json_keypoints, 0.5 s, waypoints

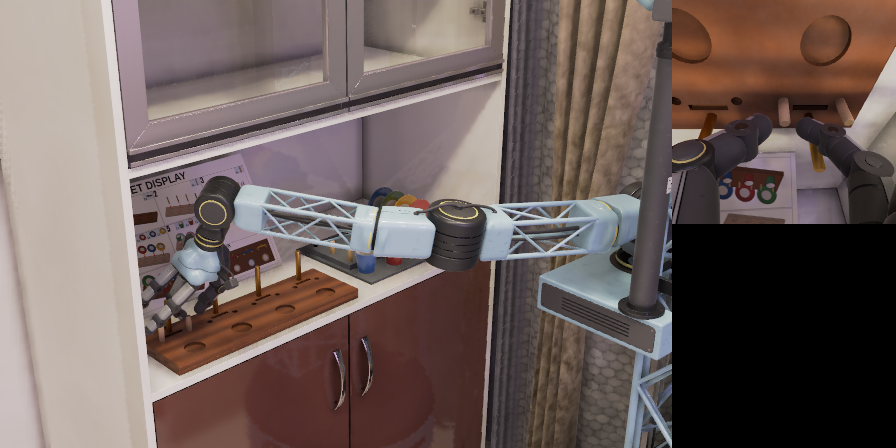R 598 847 79, 34 9 -94, -7 99 7, 22, tips 0 -23 176, 30 124 158, 0 22 178, -30 123 158. Camera -949 1700 970, 72 -58 -37, -63 -77 -1
{"arm": {"points": [557.0, 835.3, 191.1, 599.1, 826.0, 77.2, 596.1, 867.4, 80.3], "thumb": [0.0, -23.4, 176.0], "index": [30.3, 123.8, 157.9], "middle": [0.0, 21.5, 178.2], "ring": [-30.3, 123.5, 157.9]}}

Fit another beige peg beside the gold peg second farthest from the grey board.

{"arm": {"points": [545.6, 690.6, 214.4, 595.7, 686.1, 103.5, 588.7, 726.2, 106.3], "thumb": [0.0, -23.9, 175.8], "index": [30.3, 125.6, 155.9], "middle": [0.0, 21.4, 178.2], "ring": [-30.3, 124.0, 157.4]}}
